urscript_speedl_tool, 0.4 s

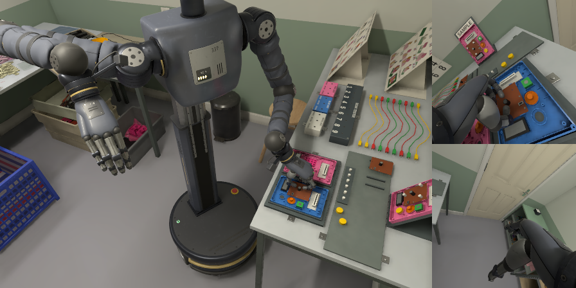R -267 475 504, 0 100 0, 51 0 -86, 96, tips 15 -12 123, 21 106 124, 4 106 125, -13 107 122, -28 104 102. L 252 911 707, 5 100 -4, -90 6 42, 12, tips 19 -26 106, 18 -62 108, 7 -45 62, -10 -43 56, -22 -42 51. Base. Camera 1740, -5 68 73, 100 7 0

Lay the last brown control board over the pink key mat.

speedl(in_tool([0.000, 0.000, 0.000, 0.00, 0.00, 0.00]), a=5) # right
rq_move(0) # right
set_thumb([0.000, 0.000, 0.000]) # right
set_index([0.000, 0.000, 0.000]) # right
set_middle([0.000, 0.000, 0.000]) # right
set_ring([0.000, 0.000, 0.000]) # right
set_little([0.000, 0.000, 0.000]) # right
speedl(in_tool([-0.098, -0.110, -0.045, -0.03, 0.00, 0.03]), a=5) # left
rq_move(230) # left
set_thumb([-0.002, -0.005, -0.001]) # left
set_index([0.000, -0.002, 0.000]) # left
set_middle([0.000, 0.004, 0.023]) # left
set_ring([0.001, 0.004, 0.019]) # left
set_little([0.000, 0.003, 0.013]) # left
set_base([0.000, 0.000, 0.000])
